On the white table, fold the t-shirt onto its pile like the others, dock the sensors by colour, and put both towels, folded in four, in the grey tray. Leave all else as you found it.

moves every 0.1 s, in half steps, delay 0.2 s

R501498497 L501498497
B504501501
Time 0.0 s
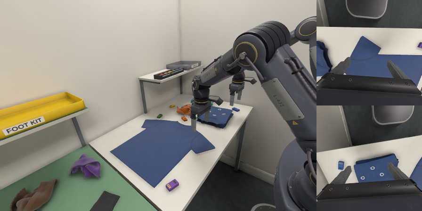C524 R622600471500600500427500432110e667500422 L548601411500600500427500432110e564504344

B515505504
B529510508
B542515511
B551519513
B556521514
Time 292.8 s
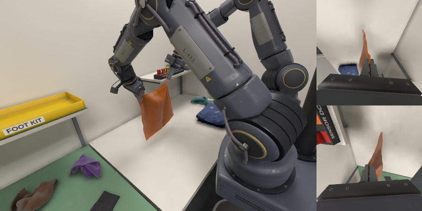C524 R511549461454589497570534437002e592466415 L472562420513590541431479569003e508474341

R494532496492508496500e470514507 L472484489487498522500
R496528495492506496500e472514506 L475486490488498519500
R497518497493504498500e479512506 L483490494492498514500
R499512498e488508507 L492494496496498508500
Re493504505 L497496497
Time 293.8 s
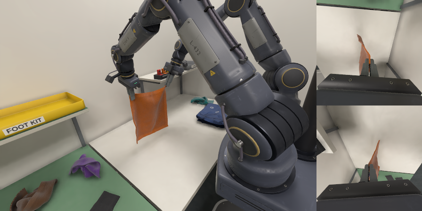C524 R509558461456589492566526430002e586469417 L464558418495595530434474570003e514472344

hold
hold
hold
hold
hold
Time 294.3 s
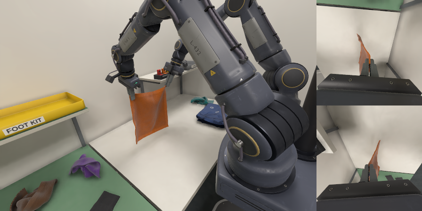C524 R509558461456589492566526430002e586469417 L464558418495595530433474570003e514472344

hold
hold
hold
hold
hold
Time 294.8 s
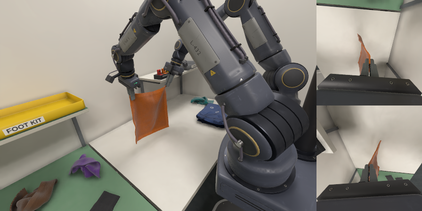C524 R509558461456589492566526430002e586469417 L464558418495595530433474570003e514472344

R497500503 L497500503
R491502510 L491502510
R483508517 L484508519
R479514523 L479516523
R488526513 L489526515
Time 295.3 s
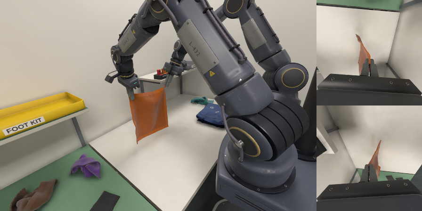C524 R507559463456589492566526430002e583471419 L462559420495595530433474570003e512474346

R500536500 L500536500
R512542487 L510542488
R517544483500502500500 L516546481
R520546480 L520546480
R519544478 L522544479
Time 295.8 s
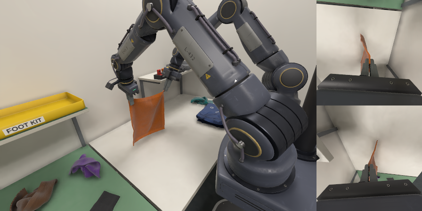C524 R507569463456589492566526430002e581474422 L462568420495595530433474570003e510476348

R523542476 L523542476
R525542476 L524542474
R525540476e498504505 L524540472e501502502
R524538474 L524538474
R526538471 L524538474
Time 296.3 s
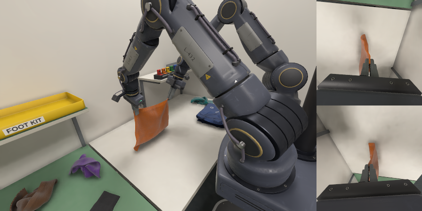C524 R513580457456589492566526430002e582474424 L467580414495595530434474570003e509476348

R526536473499500498500 L524536474
R526536473 L526536471499500498500
R527538471 L527538471
R526536471 L528536472
R527536471 L527536471
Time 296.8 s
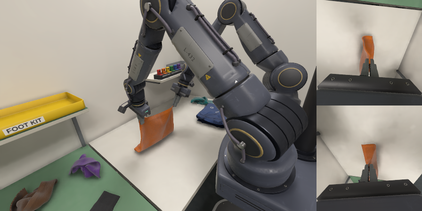C524 R519590450457590492566525430002e583475426 L474590408496595530433475570003e508477347

R528536472 L527534471
R529536470497500499500 L527534471498500501500
R529534470 L529534470
R529532470 L529534470
R529532470 L529534470
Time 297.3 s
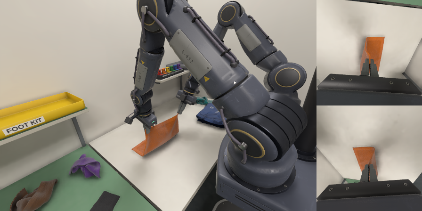C524 R526600443457590491566524429002e586478433 L481599400495596529433475570003e507478347

R529534468 L529532468
R529532468 L529530468
R530532467 L530530467499500498500
R530530467 L531530469
R532530467 L530530467
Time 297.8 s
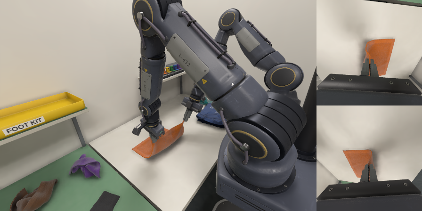C524 R533609435457590491566524429002e592485445 L488608393496596529433476570003e503480346

R532528467e534550551 L530528467
R532526467e535554549 L532526467
R532528465e532556546 L532526465
R532526465e525556540 L532526467
R532526465e521556535 L532526465
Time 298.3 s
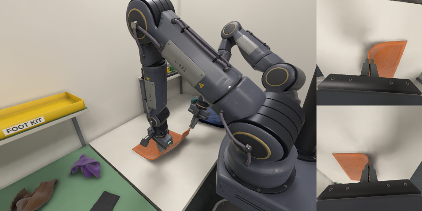C524 R541616427457590491566524429002e601498458 L496616384496596529433476570003e499484346

R532524467e520554531 L532524465
R529522468e515550524 L530522467
R526518471e511544519 L526518473
R519514478e507534512 L518514480
R512506487e505518507 L512508487
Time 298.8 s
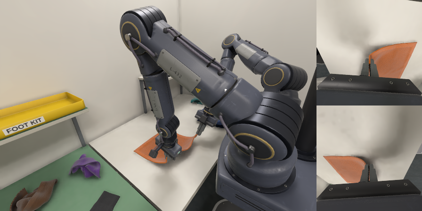C524 R549623419457590491566524429002e606512466 L504622376496596529433476570003e494489347

R506502493e501508502
Re500502500
hold
hold
hold
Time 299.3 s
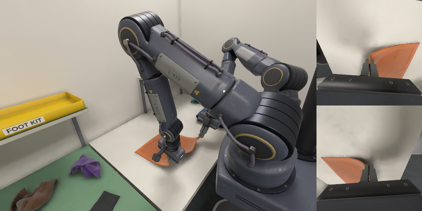C524 R550624417457590491566524429002e607515467 L505623375496596529433477570003e493491347

R498494501 L499494498
R497490503499500498500 L496490501
R493480509499500496500 L491482505499500498500
R488472513496500495500 L486474509497500497500
R481466518496500495500 L481468511497502497500
R478466521496500495500 L478468515496502495500
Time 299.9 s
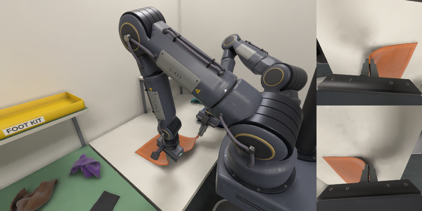C524 R549620419459591489567522429002e604506463 L503620376498596528433478571003e496487346

R477468524498500494500 L474470516494500496500
R475472524498500494500 L473474519494500496500
R473476525495500493500 L474480521494500496500
R468478529495500491500 L469482520493500494500
R464478530495502491500 L467482521493500492500e511498513
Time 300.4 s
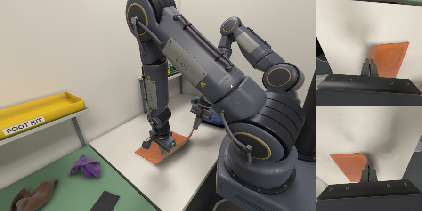C524 R542613425464592486568516428002e593487447 L497613381502597523432484572003e501481344

R466480530495500491500 L465484521493500492500e508500516
R469484531495500491500 L469486525493500494500e504506518
R467488532495500491500 L467490525492500495500
R468492529495500491500 L468494523491500493500
R466494530497500491500 L469496525491500493500
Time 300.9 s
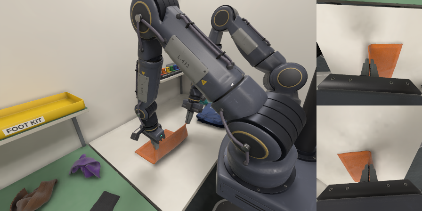C524 R533608433471594482569507428002e574481426 L488610387508598517432493573003e503482348

R466500530497500491500 L468502523493500492500
R466506530495500491500 L468506523493500492500
R467512532495500491500 L468510523490500491500
R466516530495500491500 L469512525491500493500
R468520529495500491500 L469516525491500493500
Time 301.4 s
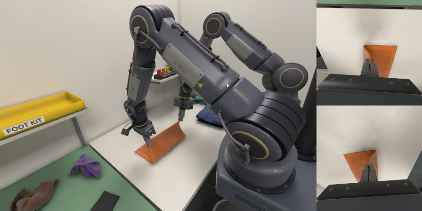C524 R524609441479595477569498428002e565487422 L479611393515598509431504573003e500488353

R470520528495500493500 L470518522491500493500
R469522526495502493500 L472518521491500493500
R472522523495502493500 L475520520493500492500
R474526522495500493500 L477522519493500492500
R476530522496500495500 L478526517493500494500
